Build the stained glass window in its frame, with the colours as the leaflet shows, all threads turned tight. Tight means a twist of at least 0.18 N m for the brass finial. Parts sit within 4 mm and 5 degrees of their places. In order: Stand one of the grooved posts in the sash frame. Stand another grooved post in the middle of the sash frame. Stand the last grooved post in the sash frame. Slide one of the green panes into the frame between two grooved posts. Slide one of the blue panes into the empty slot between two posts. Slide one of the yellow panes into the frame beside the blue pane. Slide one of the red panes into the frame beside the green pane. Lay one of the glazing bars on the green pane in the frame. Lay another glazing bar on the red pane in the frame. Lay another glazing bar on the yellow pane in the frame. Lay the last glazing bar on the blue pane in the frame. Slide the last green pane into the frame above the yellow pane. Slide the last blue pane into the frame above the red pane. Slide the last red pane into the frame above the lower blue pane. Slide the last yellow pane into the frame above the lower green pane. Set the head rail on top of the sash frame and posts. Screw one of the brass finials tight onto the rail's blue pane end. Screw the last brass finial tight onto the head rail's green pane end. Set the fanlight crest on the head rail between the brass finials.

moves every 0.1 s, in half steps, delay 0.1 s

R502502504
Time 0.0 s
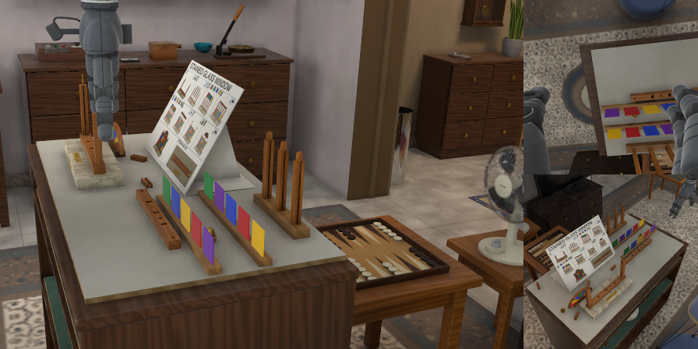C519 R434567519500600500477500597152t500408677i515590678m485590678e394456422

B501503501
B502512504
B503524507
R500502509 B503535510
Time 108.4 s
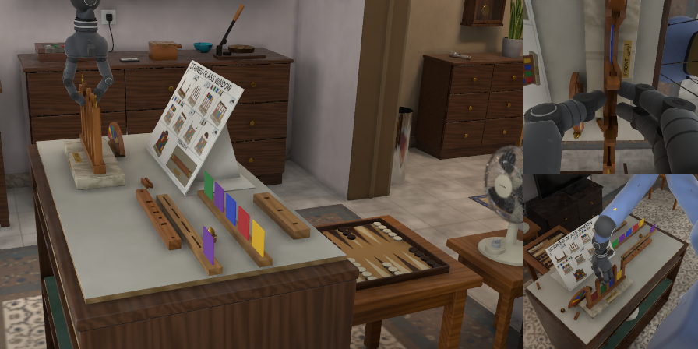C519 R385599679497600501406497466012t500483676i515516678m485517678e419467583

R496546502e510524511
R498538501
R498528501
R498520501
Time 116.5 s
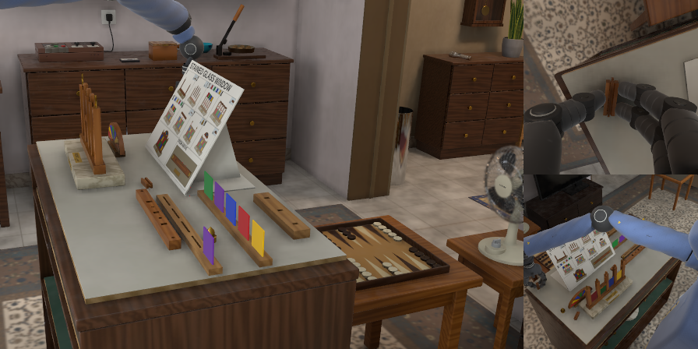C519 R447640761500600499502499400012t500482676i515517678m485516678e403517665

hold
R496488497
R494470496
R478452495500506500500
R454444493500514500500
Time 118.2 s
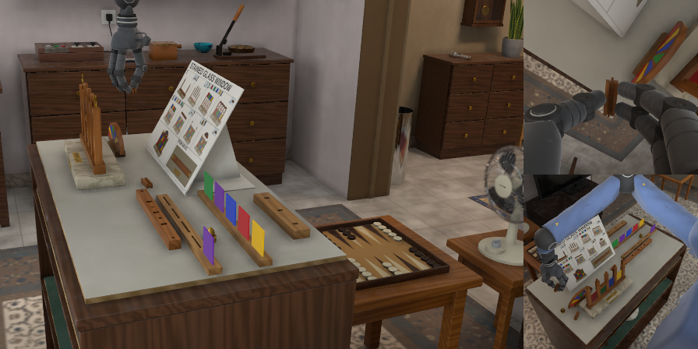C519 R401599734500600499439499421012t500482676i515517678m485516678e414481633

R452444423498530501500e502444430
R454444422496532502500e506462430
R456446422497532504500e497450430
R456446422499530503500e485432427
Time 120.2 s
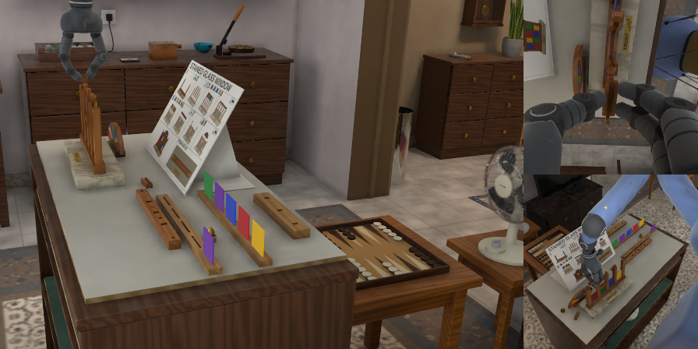C519 R379585694498600499408498460012t500482676i515517678m485516678e416463597

R497520499e505506496
R497518499
R497516499
R497518499
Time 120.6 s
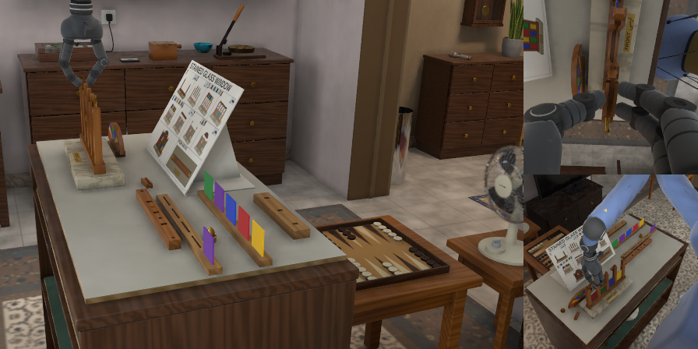C519 R379589694498600500408498460012t500482676i515517678m485516677e417465598

R498518501
R498518501
R497524504
R497532504
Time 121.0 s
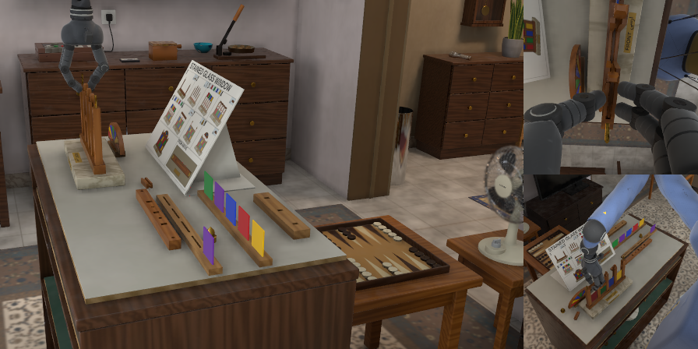C519 R379593694498600500408498460012t500482676i515517678m485516677e418468599

R497540504
R496542502e509522509
R496544502e508522507
R497546499e510526506
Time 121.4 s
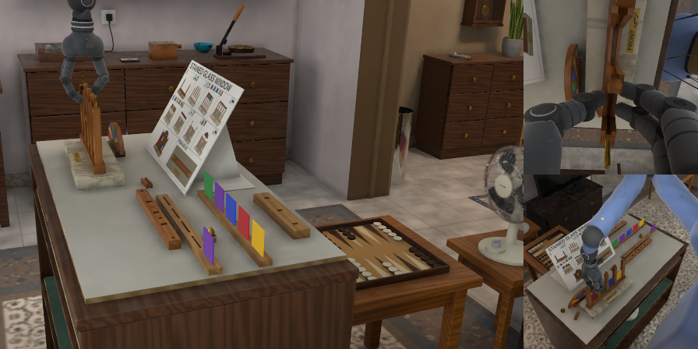C519 R379601694498600500408498460012t500482676i515517678m485516677e420473602

R497538499
R498526501
R498520501
R496516502
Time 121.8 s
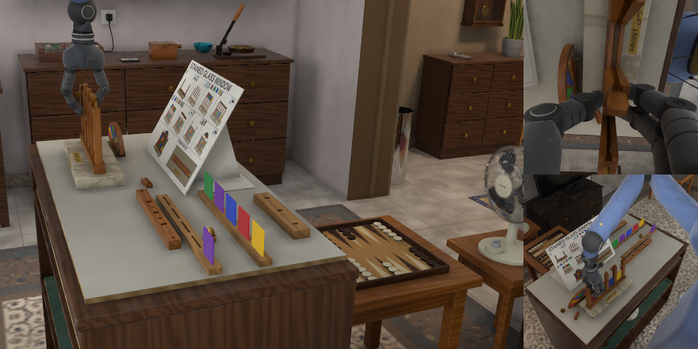C519 R379608694498600500408498460012t500482676i515517678m485516677e422478604

R496510502
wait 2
Rt500503499i500497499m500497499
Rt500499500i500499500m500499500
Rt500498500i500502500m500501500
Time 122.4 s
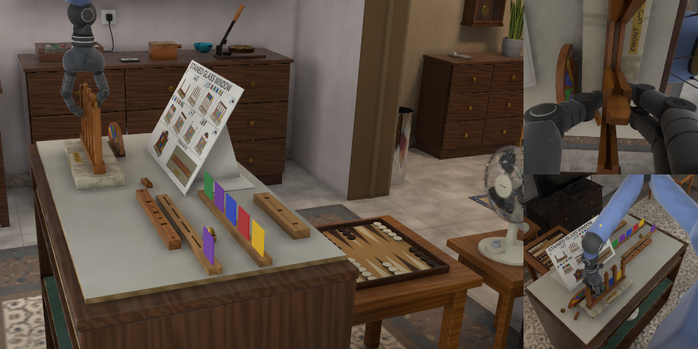C519 R379610694498600500408498460012t500482676i515517678m485516677e423479604

Rt500498500i500503500m500503500
Rt500497500i500504500m500504500
Rt500497500m500504500
Rt500497500i500502500m500503500
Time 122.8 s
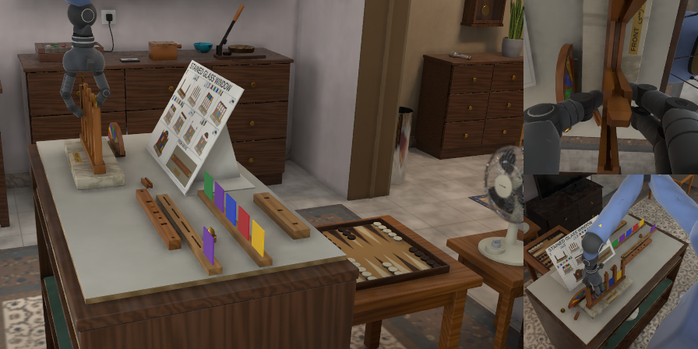C519 R379610694498600500408498460017t500479677i515520678m485518677e423480604

Rt500498500i500502500m500503500
hold
hold
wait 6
R497484504
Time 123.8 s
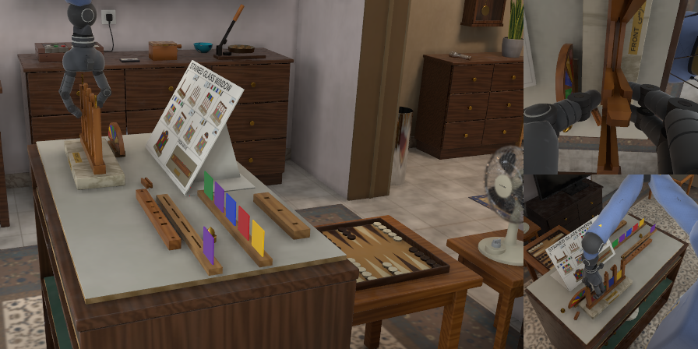C519 R379610694498600500408498460024t500476677i515523678m485523678e423480604

R497464504
R498440501
R497422499t500495500i500505500m500505500e480444472
R499406498t500494500i500506500m500506500e475434466
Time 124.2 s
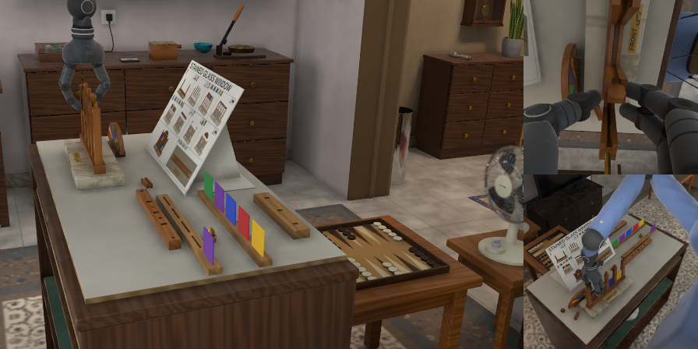C519 R379602695498600500408498460024t500476677i515523678m485523678e421475602

R506398495498498501500e474436459
R531408481498492501500e478444442
R555428462498488501500e484456426
R570454446500484500500
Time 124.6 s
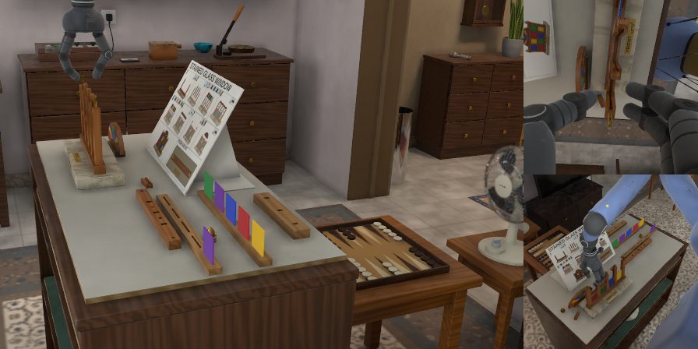C519 R382581692498600500409498458035t500470677i515528678m485528678e416461593

R573482436500482500500
R570514429497484499500
R564534425497484499500e507516428
R561544424499484498500e506520426
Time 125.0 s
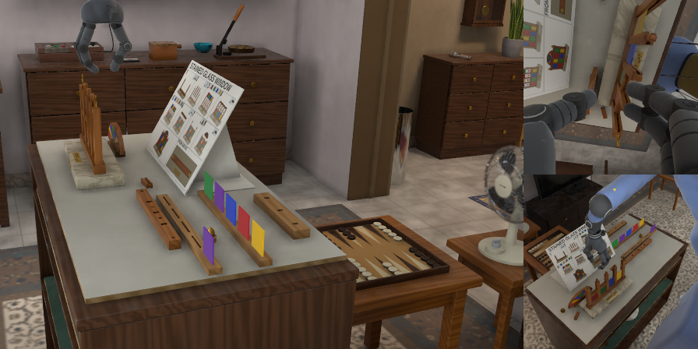C519 R398576679498600500415498447036t500470677i515529678m485528678e416460574

R561546424499484498500e506526426
R558548423499484498500e506530430
R557550426499486498500e505532433
R556556431499486498500e506536439
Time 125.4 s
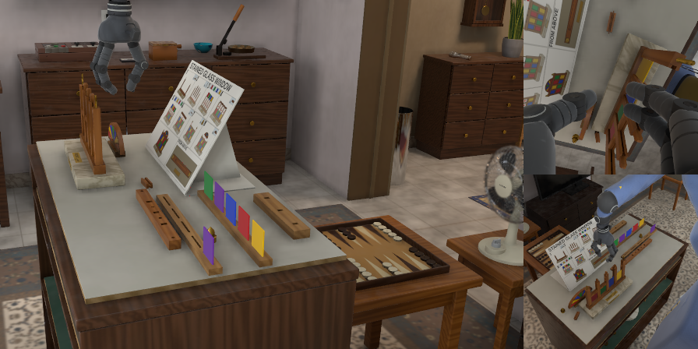C519 R412586662498600500423498437036t500470677i515529678m485528678e417466558

R553566435499486498500e506540448
R546576443498488496500
R539586452499490498500
R531596463499494498500
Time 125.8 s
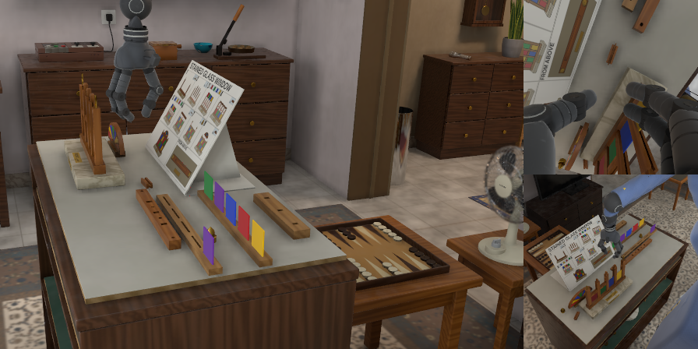C519 R425600647498600499430498429036t500470677i515529678m485529678e419474547

R522600472499496498500e519556489
R512594483e517550498
R505582491501498497500e515546504
R500562496
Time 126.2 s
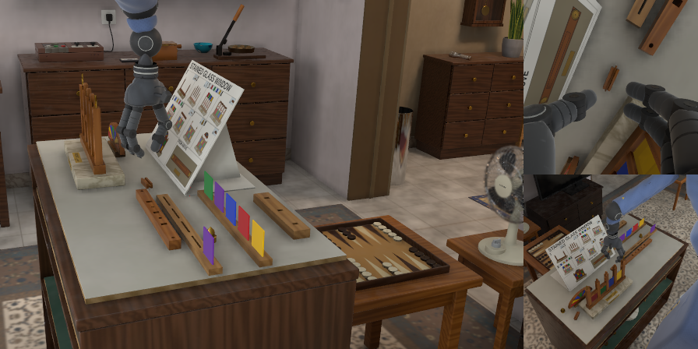C519 R430621640498600498432497427036t500470677i515529678m485529678e423487544

R497540499
R496520502
hold
hold
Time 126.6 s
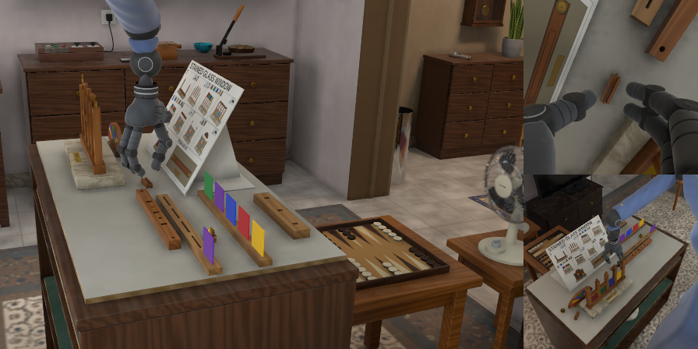C519 R431631639498600499433498426036t500470677i515529678m485529678e426493545

hold
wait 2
R498510501
R498520501
R496530502
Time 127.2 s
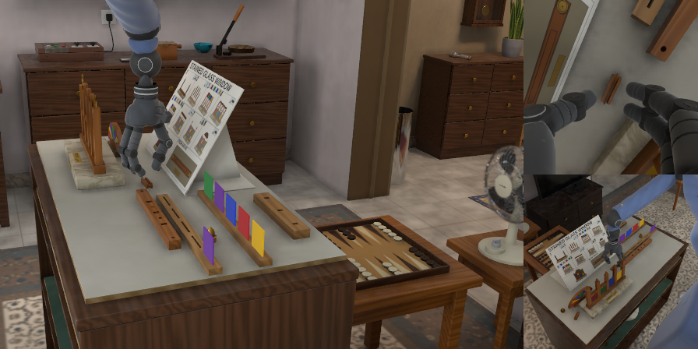C519 R431632640499600499433498426036t500470677i515529678m485529678e426493545

R496536502
R496532502
R498522501
hold
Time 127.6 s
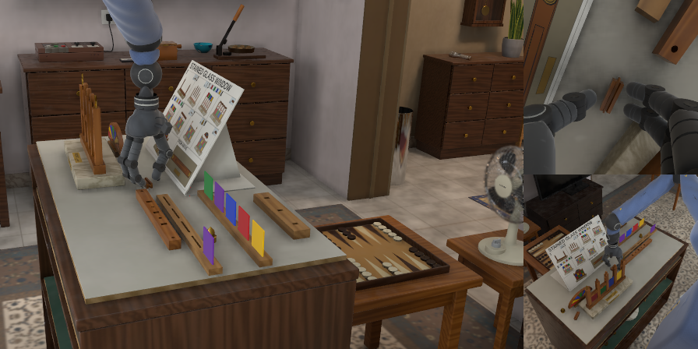C519 R431639640499600499433498426036t500470677i515529678m485529678e427498547

hold
Rt500505500i500496500m500496500
Rt500505500
Rt500505500i500496500
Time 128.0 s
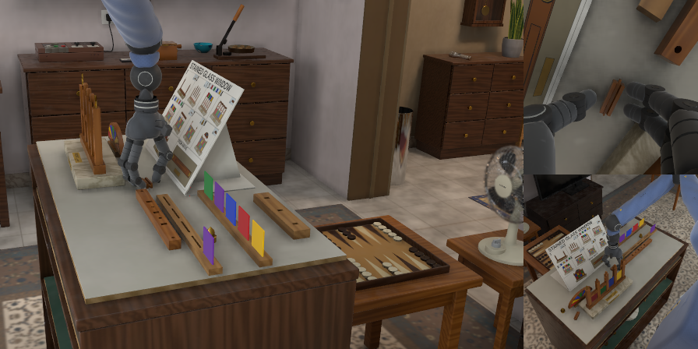C519 R431640640499600499433499426035t500471677i515528678m485528678e427499547

Rt500505500i500496500m500496500
Rt500505500i500496500
Rt500505500i500496500m500496500
Rt500505500i500496500m500496500
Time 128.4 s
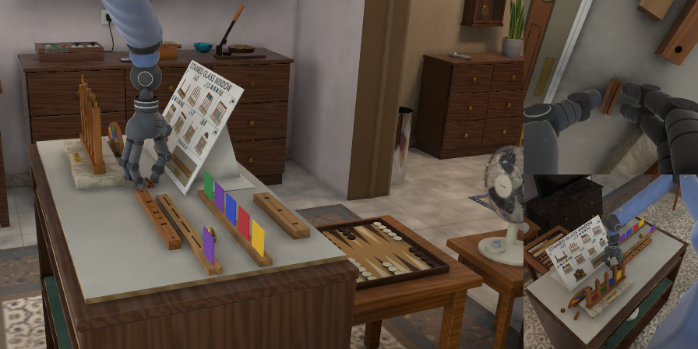C519 R431640640499600499433499426024t500477677i515523678m485523678e427499547

Rt500505500i500496500m500496500
Rt500505500i500496500m500496500
Rt500505500i500495500m500496500
Rt500501500i500499500m500496500
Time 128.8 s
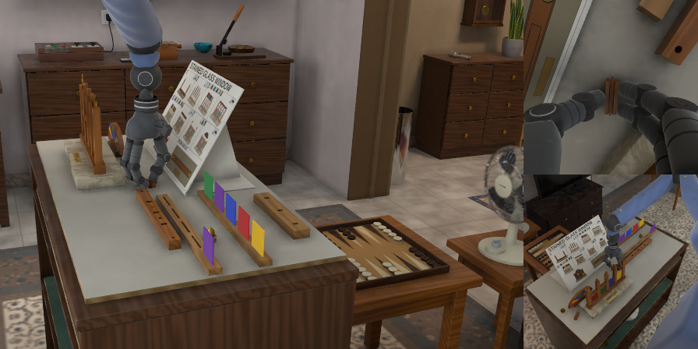C519 R431640640499600499433499426015t500482677i515519678m485519678e427499547

R496504500t500503498i500499499m500499499
Rt500506497i500497498m500498498
Rt500509496i500494498m500496498
Rt500508497
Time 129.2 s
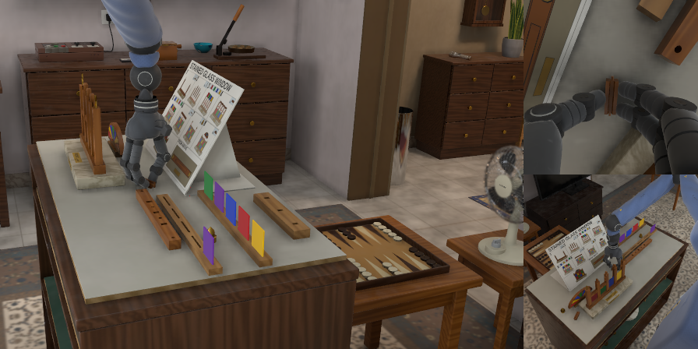C519 R431640640499600499433499426013t500483676i515518678m485518677e427499547

Rt500507498m500495499
hold
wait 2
R498488501e496486497
R498470501e493476495
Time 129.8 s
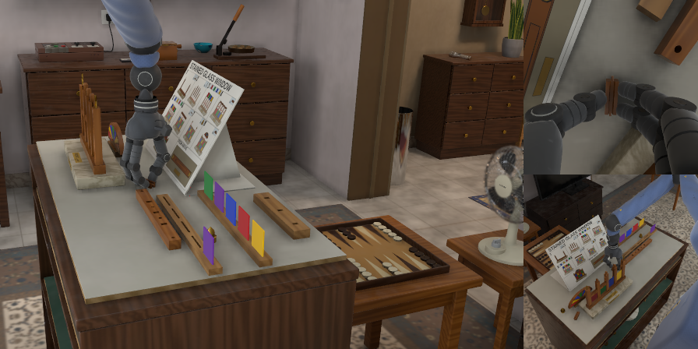C519 R431640640499600499433499426012t500483676i515517678m485518678e427499547

R496446502e488466488
R496428502e483458484
R498414501e480448481
R498404501e477444480
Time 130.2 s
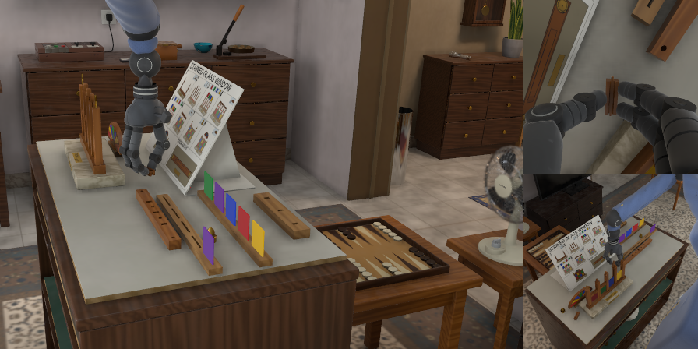C519 R431629640499600499433499426012t500483676i515518678m485518678e425491545

R496398502e474442479
R497400504e473444482
R495400503498502501500e472444484
R487400504499504503500e472444487
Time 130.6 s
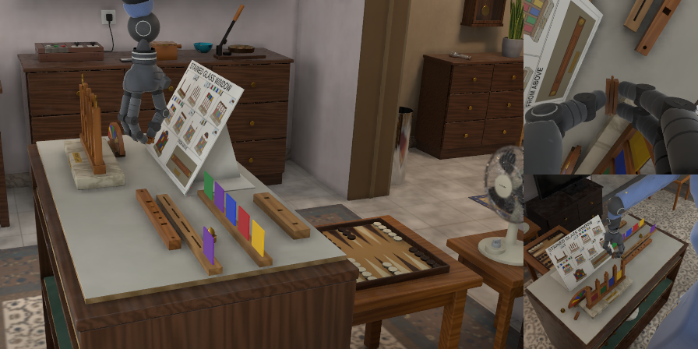C519 R431607640499600499433499426012t500483676i515518678m485518678e419479540

R470406508498510501500
R453416514498518501500
R434436519498526501500
R417454522498532501500e487470506
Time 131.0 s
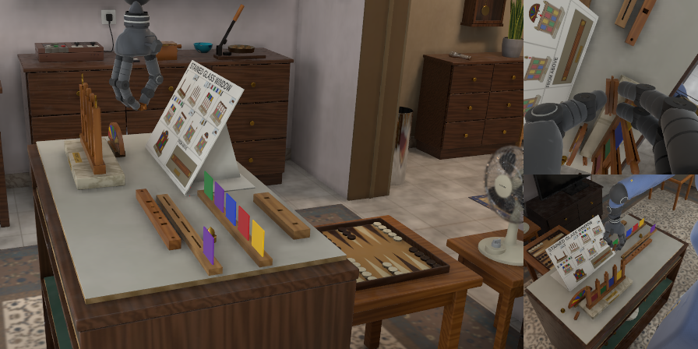C519 R425587641499600499427499432012t500483676i515518678m485518678e414468538

R412470525500536500500e491476513
R412482525498536501500e497482517
R419490521499532503500e498488519
R434496519501526502500
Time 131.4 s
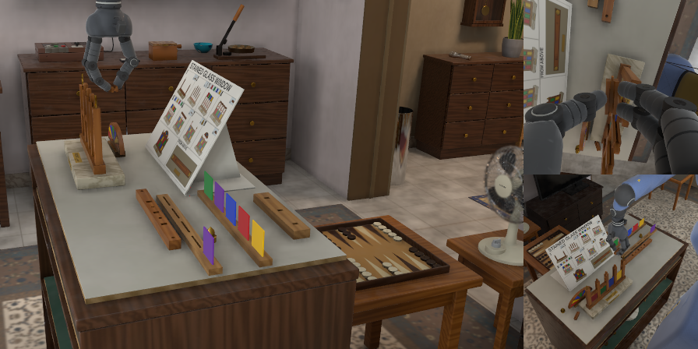C519 R407579646500600499412499452012t500483676i515518678m485518678e412462542

R457508512501516502500
R478520506499508503500
R491518504
hold
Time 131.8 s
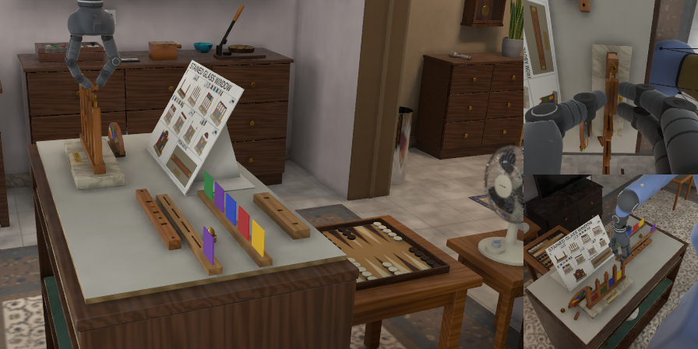C519 R397580648499600499406499465012t500483676i515518678m485518678e412462545

hold
R496500500
hold
R498508501501500502500
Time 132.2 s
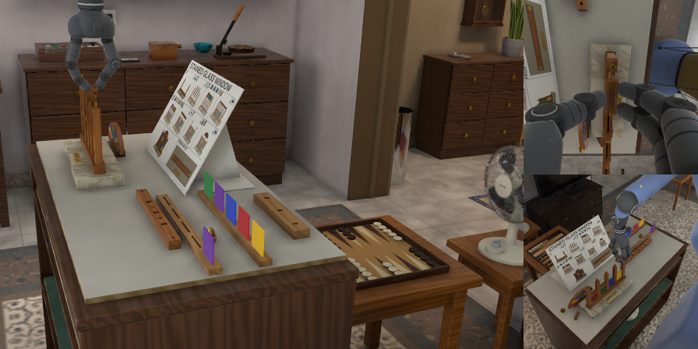C519 R397580648498600499406498465012t500483676i515518678m485518678e413462546

R500512500500500504500
R500514500500500504500
R498512501500500504500
R496508502
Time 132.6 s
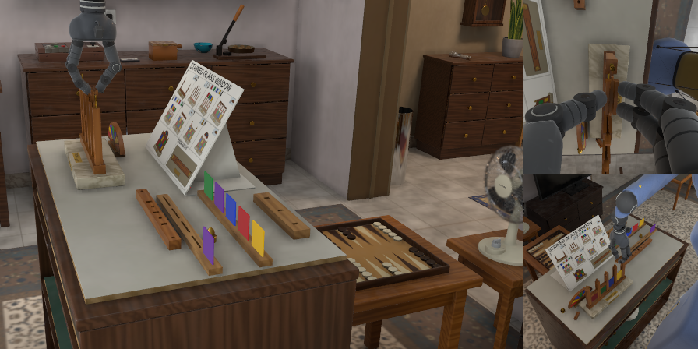C519 R397582648496600499406496465012t500483676i515518678m485518678e414464545

R496506502
R496512502
R496518502
R497520504
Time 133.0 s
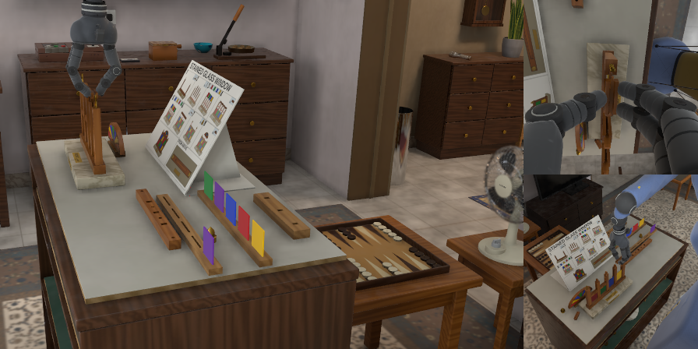C519 R397584648494600499407494465012t500483676i515518678m485518678e415466545

R497518504
R497518504
R496518502e501502502
R496518502e501502502
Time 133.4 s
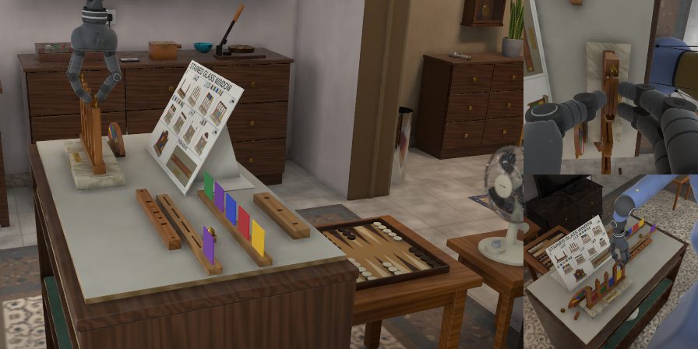C519 R397588648494600499407494465012t500483676i515518678m485518678e416468547

R496518502
R498524501
R499530498
R497536499
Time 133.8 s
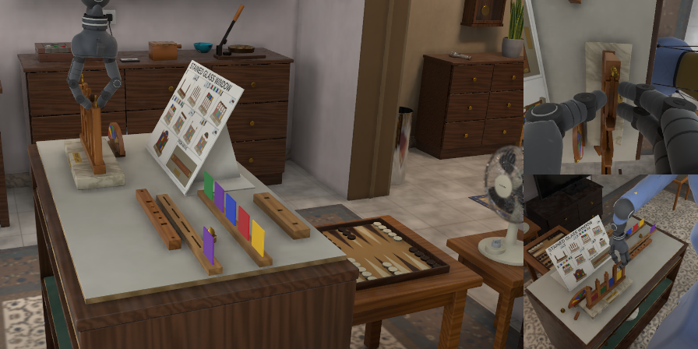C519 R397593648494600499407494465012t500483676i515518678m485518678e418470548

R497542499
R498546501
R496546502
R496540502e508518507
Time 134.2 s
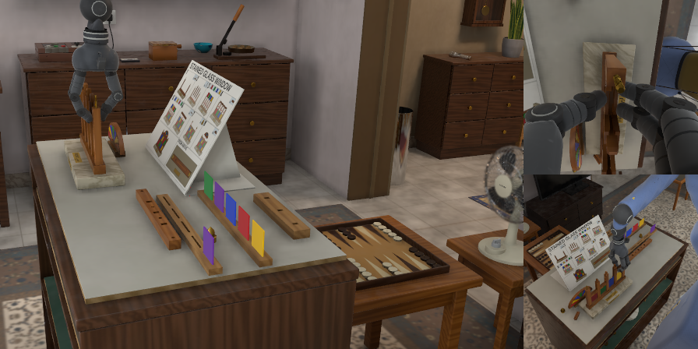C519 R397602648494600499407494465012t500483676i515518678m485518678e421476549

R496528502
R496520502
R496518502
R498510501
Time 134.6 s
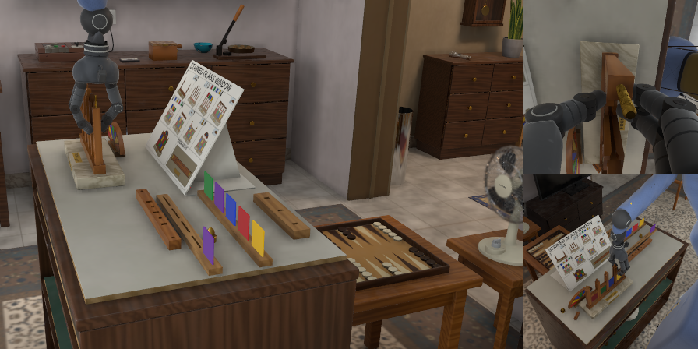C519 R397608648494600499407494465012t500483676i515518678m485518678e423480551

Rt500505498i500494498m500494498
hold
hold
Rt500503499i500497499m500497499
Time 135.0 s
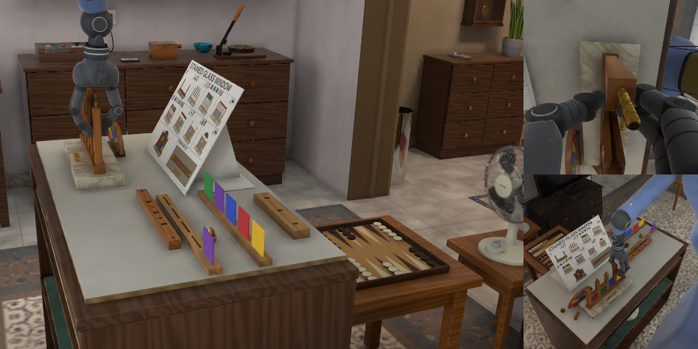C519 R397609648494600499407494465012t500483676i515517678m485518678e423480552

Rt500501500i500501500m500501500
Rt500499500i500502500m500502500
Rt500497500i500503500m500503500
Rt500496500i500503500m500503500
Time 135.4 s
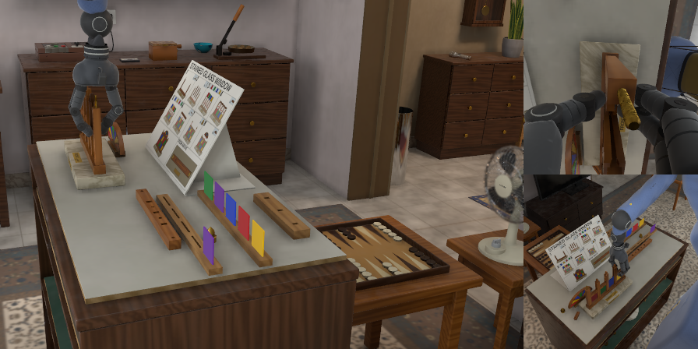C519 R397610648494600499407494465015t500482677i515519678m485520678e423480552

Rm500503500
Rt500497500m500501500
hold
hold
Rt500499500
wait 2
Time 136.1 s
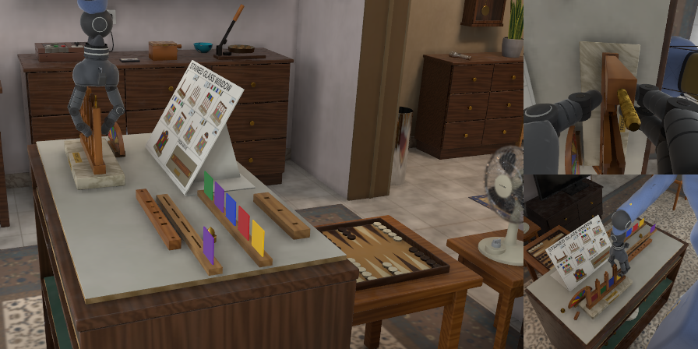C519 R397610648494600499407494465022t500477677i515522678m485522678e423481552

R496486502
R496468502
R498446501
R496428502e474452479
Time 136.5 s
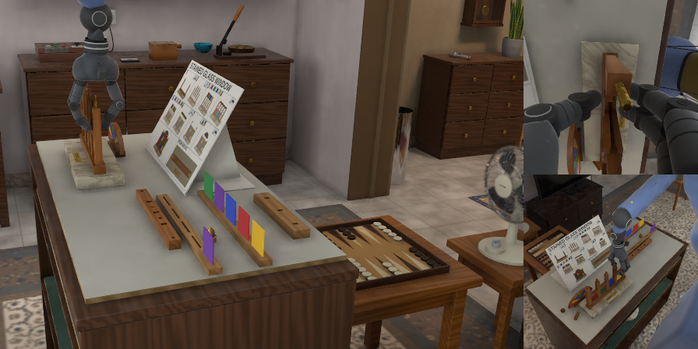C519 R397605648494600499407495465023t500477677i515522678m485522678e422479551

R496410502e467442478
R496404506t500498500i500502500m500502500e466442481
R499414530498496501500e475448508
R502430559498492501500i500502500e485454543
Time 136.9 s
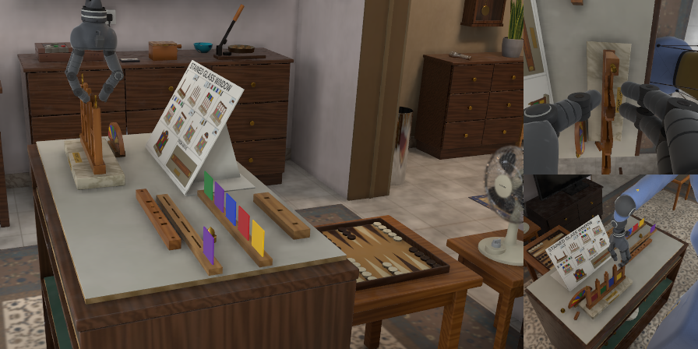C519 R397585649495600500407495465024t500476677i515523678m485523678e416467547

R501462586497488499500e499470576
R502490601499486498500e507484597
R502502606502484499500e508492599
R502502606502484499500e504494596
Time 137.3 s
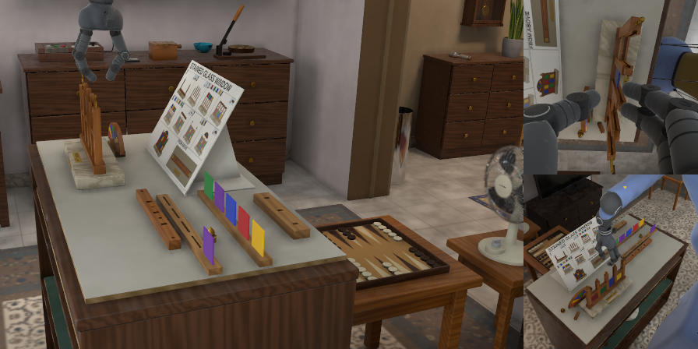C519 R398578668495600498410495456027t500475677i515524678m485524678e415460563

R500502602501486497500e500496598
R499502605501486497500e496498597
R495502605503484496500e492498595
R488504604503484496500e489500592
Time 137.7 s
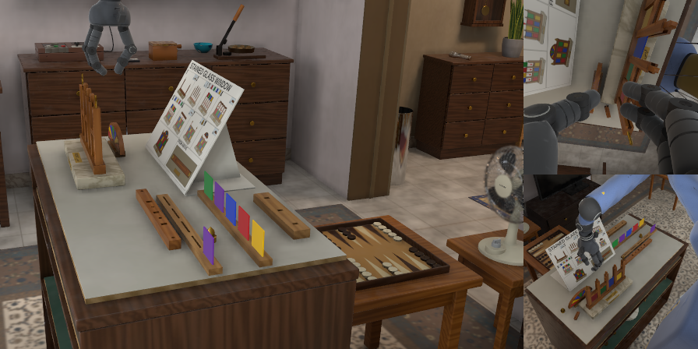C519 R399578691496600497416495446027t500475677i515524678m485524678e415458586

R469504597504484498500e485498589
R450504589502484499500
R430502576503484496500
R419508566503484496500
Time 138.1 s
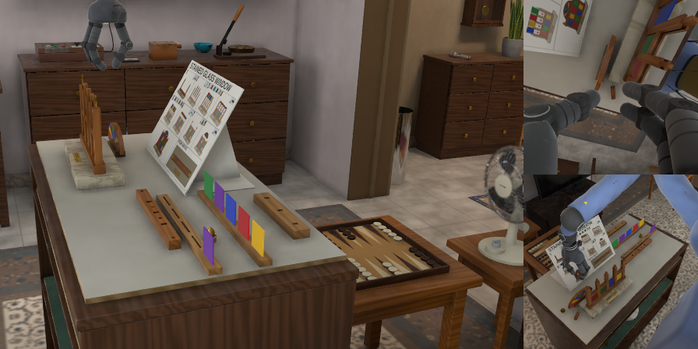C519 R391579711497600498423496436027t500475677i515524678m485524678e411458607

R420528554502486499500
R429552545502488499500
R453578532e501540553
R477596516502496499500e511552541
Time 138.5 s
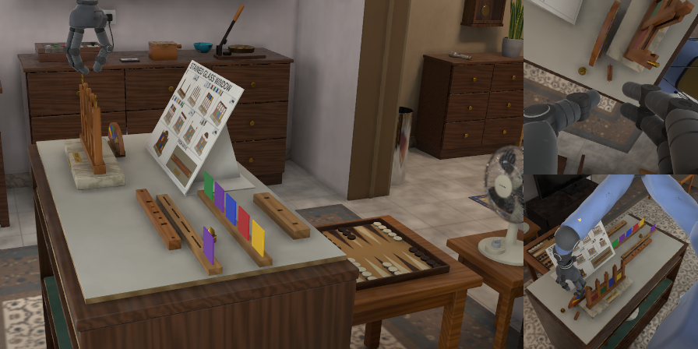C519 R375587722499600498430498429027t500475677i515524678m485524678e408461624

R491604504e521562530
R496606500e523566524
R497606499e520566524
R498604501e518566523
